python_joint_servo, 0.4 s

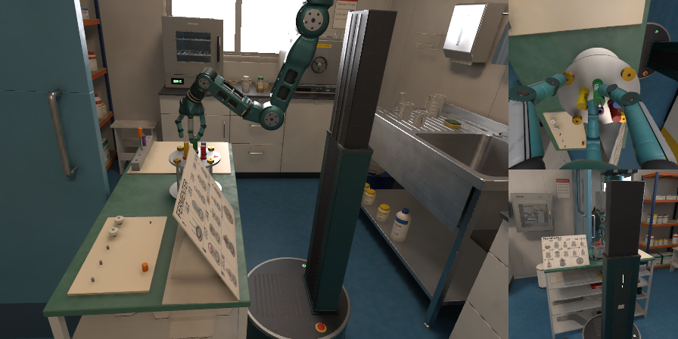R joints 3 12 113 -18 -88 -157, 480 -54 220, 0 0 -100, -86 52 0, 44, tips 0 -56 153, 15 9 156, -16 9 156. Torso joints 823. Base. Camera 323 1147 655, -7 -90 -43, -100 5 5
arm.servo_j([0.052, 0.208, 1.969, -0.307, -1.540, -2.741])
arm.gripper.move(0.044)
arm.move_thumb(0.000, -0.056, 0.153)
arm.move_index(0.015, 0.009, 0.156)
arm.move_middle(-0.016, 0.009, 0.156)
torso.move(0.823)
base.move(0.000, 0.000, 0.000)

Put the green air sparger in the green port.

arm.servo_j([0.052, 0.206, 1.967, -0.308, -1.536, -2.739])
arm.move_thumb(0.000, -0.044, 0.152)
arm.move_index(0.020, 0.011, 0.156)
arm.move_middle(-0.020, 0.012, 0.156)
